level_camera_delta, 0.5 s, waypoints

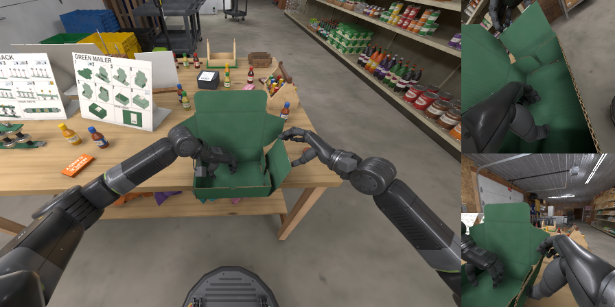R 170 392 368, -71 63 29, -4 -46 89, 76, tips 9 -2 124, 21 89 125, 6 90 125, -12 89 122, -27 88 109. L -29 523 367, 0 100 1, -93 1 -37, 55, tips 15 -12 124, 21 -82 125, 4 -84 125, -12 -85 122, -27 -87 109. Base. Head 0 46. Camera 1380, 0 75 67, 100 0 0

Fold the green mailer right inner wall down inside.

R448525506496506492451t507541497i500480499m499489500r500500500l499503499 L499505498500500500503t500502500i500499500m500500500r500500500 B500500500
